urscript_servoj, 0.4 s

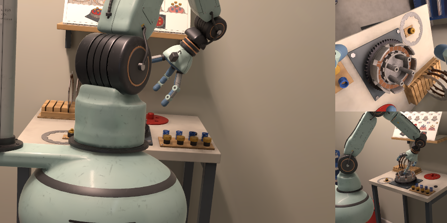R joints 34 25 108 37 70 -97, 396 -112 179, 3 61 -79, 75 51 42, 129, tips 0 -73 147, 63 36 147, -63 36 147. Torso joints 311. Base. Camera -930 -11 431, 97 -11 -24, -9 -99 9
servoj([0.5970, 0.4439, 1.8813, 0.6439, 1.2148, -1.6912])
rq_move(24)
set_thumb([0.000, -0.073, 0.147])
set_index([0.063, 0.036, 0.147])
set_middle([-0.063, 0.036, 0.147])
set_torso([0.311])
set_base([0.000, 0.000, 0.0000])

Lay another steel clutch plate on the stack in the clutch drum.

rq_move(0)
set_thumb([0.000, -0.082, 0.146])
set_index([0.071, 0.041, 0.147])
set_middle([-0.071, 0.041, 0.147])
